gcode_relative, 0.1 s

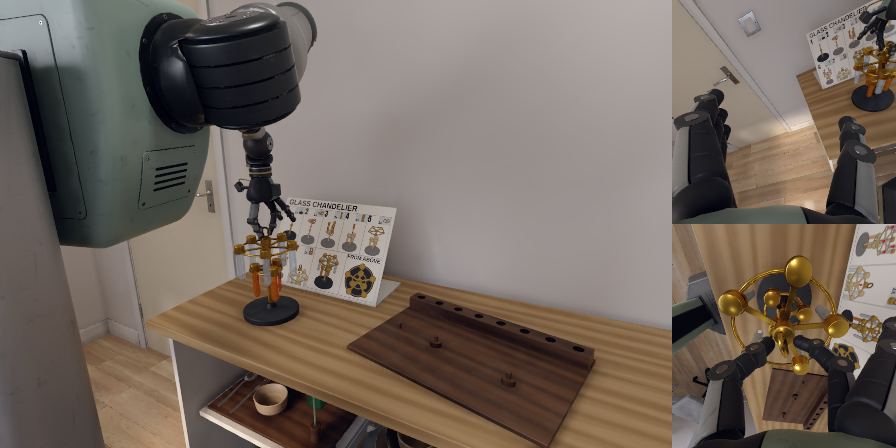R 586 31 1046, 0 0 -100, 98 -20 0, 21, tips 0 -20 145, 23 103 129, 0 19 147, -23 102 129. L 424 412 1217, 89 -24 -38, -40 -81 -43, 126, tips 0 76 145, 23 -74 147, 0 -74 147, -23 -74 147. Base. Camera -352 -468 1345, 92 29 -26, 29 -96 -3

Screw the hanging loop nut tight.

T1 G91 G1 X0.0 Y0.0 Z0.0 A0.0 B0.0 C0.0 S12.2
T1 M100 (thumb) 0.0 4.4 -1.0
T1 M100 (index) 0.0 -2.1 2.1
T1 M100 (middle) 0.0 -6.4 -2.0
T1 M100 (ring) 0.0 -2.5 2.2
